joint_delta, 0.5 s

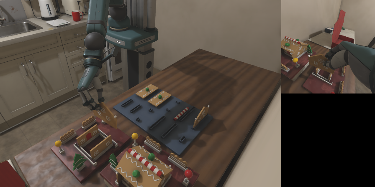R joints -42 45 85 -1 44, 584 518 1045, -2 54 -84, 99 14 7, 1, tips 15 40 124, 23 56 125, 7 56 125. Torso joints 706. Base. Camera 815 948 1456, -56 -56 -61, -71 71 0

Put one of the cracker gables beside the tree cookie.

R548631262602494499t501510497i499495498m499495497 B500500500
